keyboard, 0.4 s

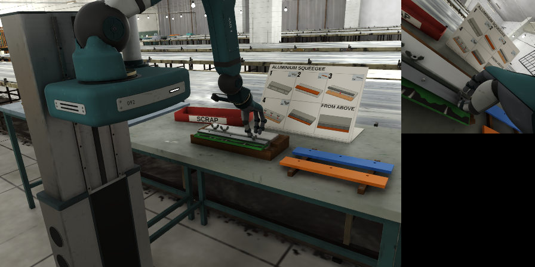R 165 372 1057, 5 100 4, 75 -6 66, 24, tips 15 27 125, 21 66 126, 4 67 126. Base. Camera 460, -2 33 94, 100 6 0

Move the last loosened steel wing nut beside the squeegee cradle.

> d1 f13
